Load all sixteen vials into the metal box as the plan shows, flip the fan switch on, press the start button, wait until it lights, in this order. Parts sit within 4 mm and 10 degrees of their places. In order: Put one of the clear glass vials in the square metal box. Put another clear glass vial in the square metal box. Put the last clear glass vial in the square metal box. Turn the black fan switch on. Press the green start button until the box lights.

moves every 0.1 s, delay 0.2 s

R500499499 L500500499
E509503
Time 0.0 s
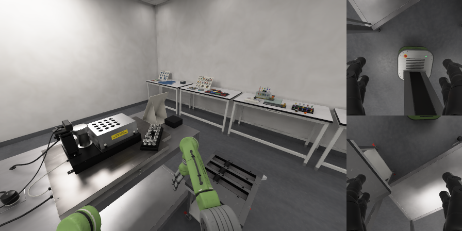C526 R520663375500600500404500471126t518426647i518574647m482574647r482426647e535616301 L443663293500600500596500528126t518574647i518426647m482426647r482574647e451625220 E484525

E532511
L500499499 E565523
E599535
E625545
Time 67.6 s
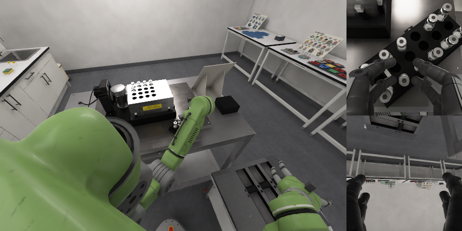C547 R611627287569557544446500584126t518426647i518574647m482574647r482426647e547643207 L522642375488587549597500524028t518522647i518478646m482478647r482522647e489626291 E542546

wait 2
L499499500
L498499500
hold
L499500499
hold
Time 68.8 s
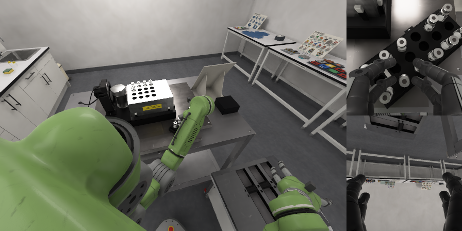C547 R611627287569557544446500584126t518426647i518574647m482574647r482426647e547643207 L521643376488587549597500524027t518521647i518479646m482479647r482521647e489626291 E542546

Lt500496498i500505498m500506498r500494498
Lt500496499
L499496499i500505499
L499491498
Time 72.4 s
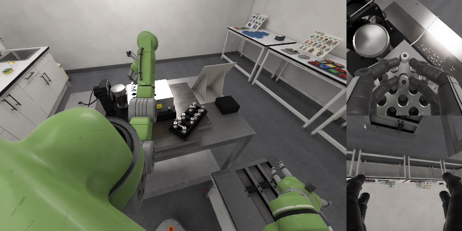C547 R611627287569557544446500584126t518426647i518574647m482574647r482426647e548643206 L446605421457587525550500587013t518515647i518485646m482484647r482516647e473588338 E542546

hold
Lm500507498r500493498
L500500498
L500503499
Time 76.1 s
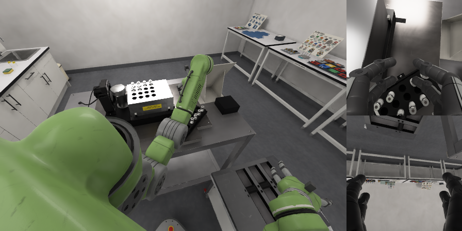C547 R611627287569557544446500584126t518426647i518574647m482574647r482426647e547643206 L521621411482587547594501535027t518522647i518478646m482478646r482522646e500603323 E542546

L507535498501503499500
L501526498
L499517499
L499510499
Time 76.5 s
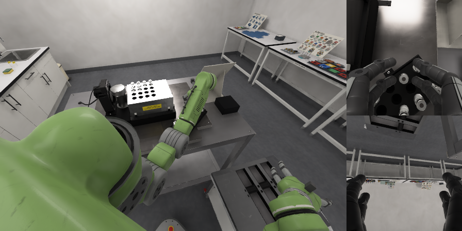C547 R611627287569557544446500584126t518426647i518574647m482574647r482426647e547643206 L528638410485587548596500529027t518522647i518478646m482478646r482522646e501613319 E542546

L499504499
hold
hold
hold
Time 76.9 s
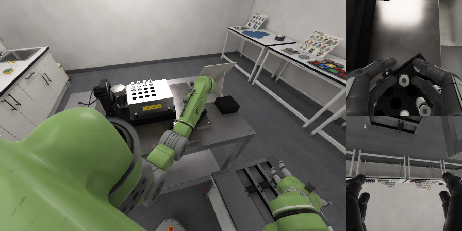C547 R611627287569557544446500584126t518426647i518574647m482574647r482426647e547643206 L528642410486587548596500528027t518522647i518478646m482478646r482522646e501615318 E542546

hold
hold
L499499499
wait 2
Lt500498500i500502500m500502500r500498500
Lt500495500i500504500m500505500r500496500
Li500504500r500496500
Lt500495500i500504500m500505500r500496500
Li500504500r500496500
Lt500497499i500505499m500505499r500495499
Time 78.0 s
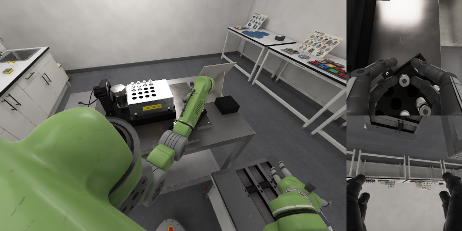C547 R611627287569557544446500584126t518426647i518574647m482574647r482426647e547643206 L528642410486587548596500528020t518518647i518481646m482482647r482519646e501615318 E542546

Lt500497499
L500494499t500497499i500504499m500506498r500495498
L500488499
L500479499t500502501i500498501m500501500r500498500
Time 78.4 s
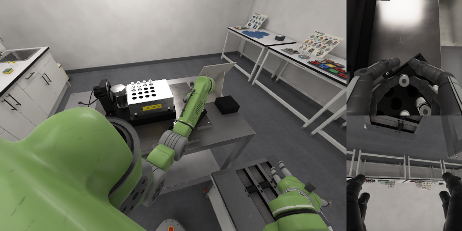C547 R611627287569557544446500584126t518426647i518574647m482574647r482426647e547643206 L528642410486587548596500528012t518514646i518486646m482484647r482517646e501615318 E542546

L499472498
L497460499500499500500r500497501
L493450500500498500500m500502500
L483445502500495500500
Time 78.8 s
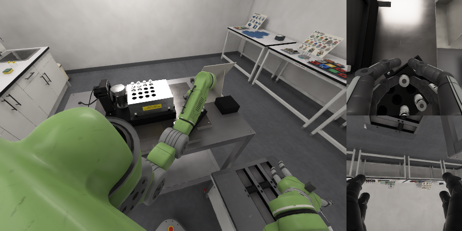C547 R611627287569557544446500584126t518426647i518574647m482574647r482426647e547643206 L528635410486587548596500528012t518514646i518486646m482484647r482517647e501612319 E542546

L472446504500492500500m500503499r500496499
L461453507500488500500
L453461508499485500500m500504499r500496498
L446471509499484501500m500504499
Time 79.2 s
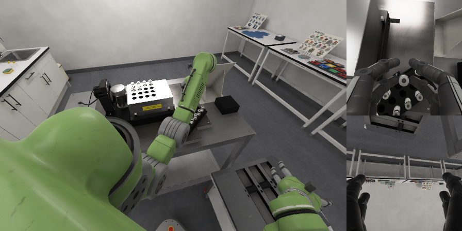C547 R611627287569557544446500584126t518426647i518574647m482574647r482426647e547643206 L521614412483586547594500535014t518515647i518485646m482483647r482516648e501600324 E542546

L442478510500483501500r500495498
L440486510500482500500m500505498
L440491510500481500500
L439497510500481501500r500495498
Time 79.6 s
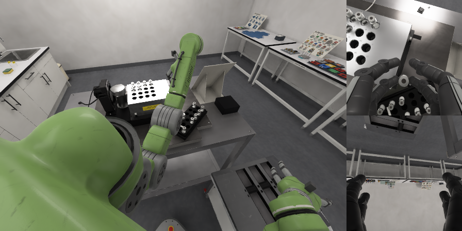C547 R611627287569557544446500584126t518426647i518574647m482574647r482426647e547643206 L499601416472587542584500555014t518515647i518485646m482483647r482516647e494589329 E542546

L441501510501482501500m500505498
L447504508501484500500
L454505507501486500500m500506498r500495498
L465506504500489501500
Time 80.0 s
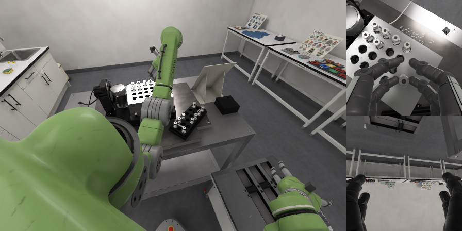C547 R611627287569557544446500584126t518426647i518574647m482574647r482426647e548643206 L474599420462587533566500575014t518515647i518485646m482484647r482516647e485585335 E542546

L475506502500492501500
L485506501501495500500m500506498
L492507500501497500500m500507498r500494498
L496504498
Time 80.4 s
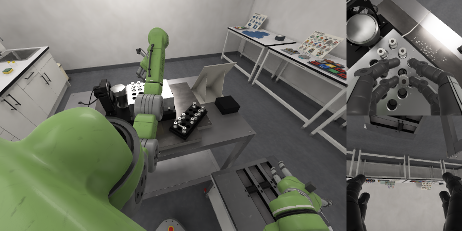C547 R611627287569557544446500584126t518426647i518574647m482574647r482426647e548643206 L458602423457587525552500585014t518515647i518485646m482484647r482516647e479585339 E542546

hold
L500499498
Lm500507498
hold
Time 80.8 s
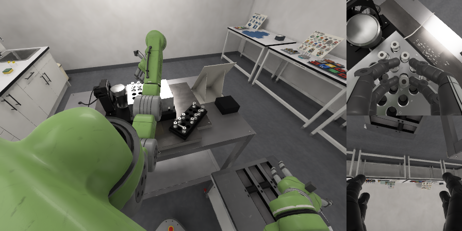C547 R611627287569557544446500584126t518426647i518574647m482574647r482426647e548643206 L455604423457587525550500587014t518515647i518485646m482484647r482516647e478586339 E542546

hold
Lm500508498r500493498
L501498497
hold
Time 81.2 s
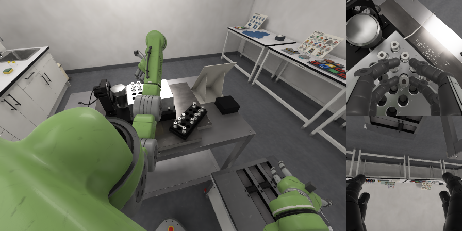C547 R611627287569557544446500584126t518426647i518574647m482574647r482426647e548643206 L455605423457587525550500587014t518515647i518485646m482484647r482516647e478586339 E542546

hold
Lr500492497
hold
Lm500508497
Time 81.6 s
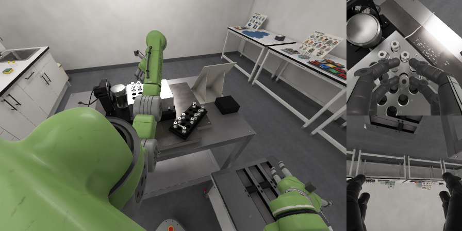C547 R611627287569557544446500584126t518426647i518574647m482574647r482426647e548643206 L455604423457587525550500587014t518515647i518485646m482485647r482516647e478586339 E542546

hold
L500500499
L500503499r500492497
L499507499
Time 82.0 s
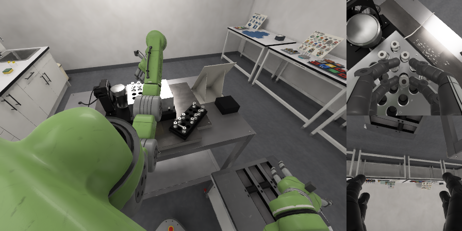C547 R611627287569557544446500584126t518426647i518574647m482574647r482426647e548643206 L455604423457587525550500587014t518515647i518485646m482485647r482516647e478586339 E542546

L499512499
L500513498
L500511498r500491497
L500508498m500508496
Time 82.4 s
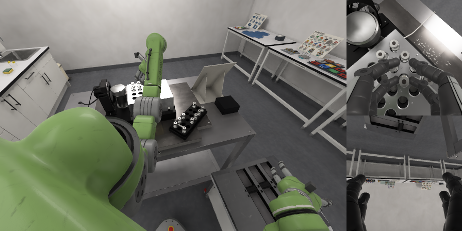C547 R611627287569557544446500584126t518426647i518574647m482574647r482426647e548643206 L455608423457587525550500587014t518515647i518485646m482485647r482516647e478589339 E542546

L500504498
hold
hold
Lt500504500i500496500m500504497r500495497
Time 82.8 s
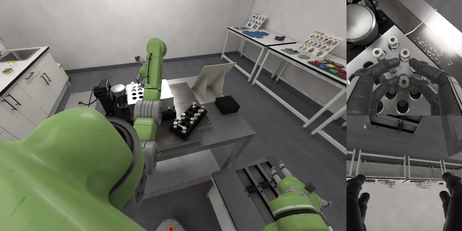C547 R611627287569557544446500584126t518426647i518574647m482574647r482426647e548643206 L455612423457587525550500587014t518515647i518485646m482485646r482516647e478591338 E542546

L500498498t500507500i500493500m500500498r500499498
L500497498m500499498r500501498
L500496498m500499499r500502499
L501492498m500498500r500502499
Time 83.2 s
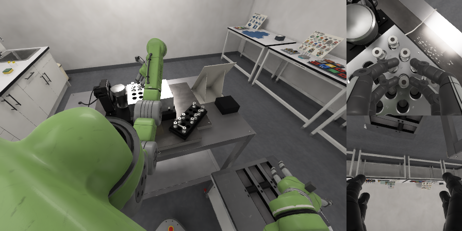C547 R611627287569557544446500584126t518426647i518574647m482574647r482426647e548643206 L455612423457587525550500587020t518518647i518482646m482484645r482516646e477592338 E542546

L502486497m500497501r500503500
L506478494500502500500m500496502r500504501
L514474490500505500500r500504502
L528479482500509500500
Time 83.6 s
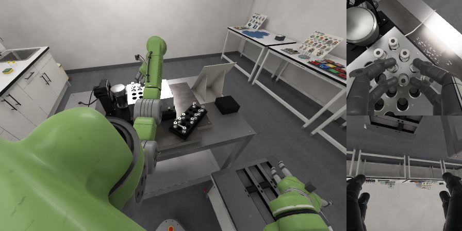C547 R611627287569557544446500584126t518426647i518574647m482574647r482426647e548643206 L455609423457587525550500587027t518522647i518478646m482482645r482518645e478590339 E542546

L541487475500512500500
Re500499501 L550498470499514500500e520515476
L554506468499516500500
L555513467499516500500
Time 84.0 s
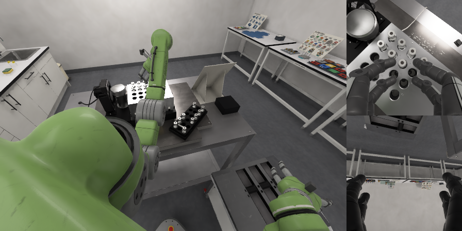C547 R611627286569557544446500584126t518426647i518574647m482574647r482426647e548643206 L466601417460586531560499580027t518522647i518478646m482479646r482522646e482588333 E542546

L554517468499516500500
L552521469499516500500
L551524469499516500500
L551527469499515500500
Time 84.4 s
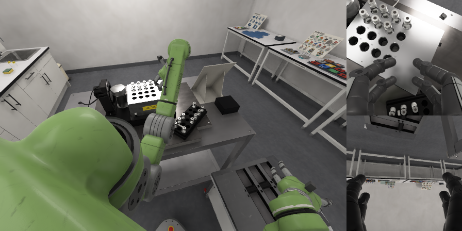C547 R611627287569557544447500584126t518426647i518574647m482574647r482426647e547643206 L489605405468586539577500564028t518522647i518478646m482479646r482522647e490597321 E542546

L550530470499515500500
L547534472499514500500
L543537474500513499500
L535539478500511499500
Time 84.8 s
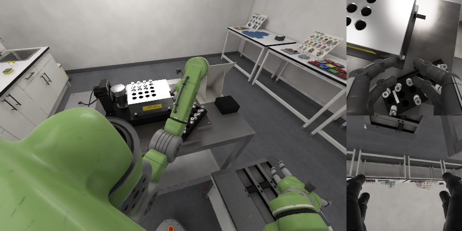C547 R611627287569557544447500584126t518426647i518574647m482574647r482426647e547643206 L511616393477586545589501545028t518522647i518478646m482479646r482522647e495607310 E542546

L526539484499509499500
L515534490
L505527495500502500500
L500519498
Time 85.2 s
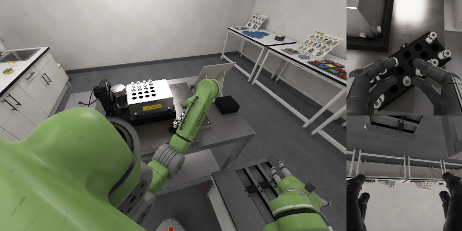C547 R611627287569557544446500584126t518426647i518574647m482574647r482426647e547643207 L526632385485586548595500530028t518522647i518478646m482479646r482522647e496618302 E542546

L500514499
hold
L499502499
L499499499
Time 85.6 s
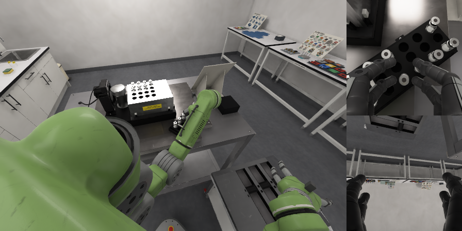C547 R611627287569557544446500584126t518426647i518574647m482574647r482426647e547643206 L528642384485586548596501528028t518522647i518478646m482479646r482522647e496623299 E542546

hold
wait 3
L499500500
hold
hold
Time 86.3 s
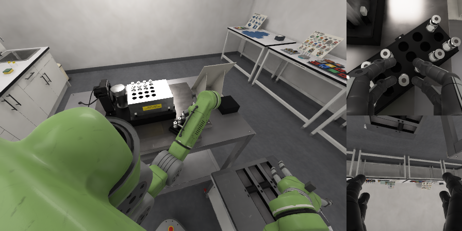C547 R611627287569557544446500584126t518426647i518574647m482574647r482426647e547643206 L528642384485587548596500528028t518522647i518478646m482479646r482522647e495624299 E542546

L499499499
hold
Lt500495500i500505500m500504500r500495500
hold
Lt500495500m500504500r500495500
Lt500499500i500501500m500501500r500499500
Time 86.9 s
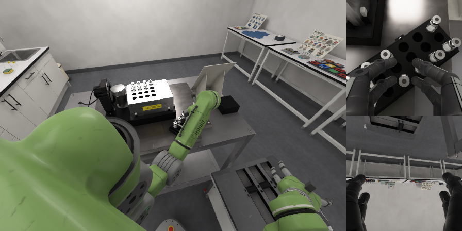C547 R611627287569557544446500584126t518426647i518574647m482574647r482426647e547643206 L528643384485586548596500528023t518519647i518480647m482480646r482520647e495624299 E542546

Lt500496499i500505499m500505499r500495499
hold
hold
Li500503499m500504499r500495499
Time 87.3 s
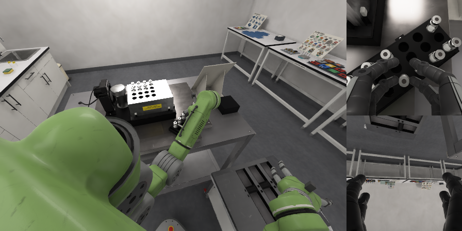C547 R611627287569557544446500584126t518426647i518574647m482574647r482426647e547643206 L528643384485587548596500528015t518515646i518484646m482483646r482517646e495624299 E542546

L499496498
L499491498t500502501i500498501m500502500r500498500
L500483499
L500475499
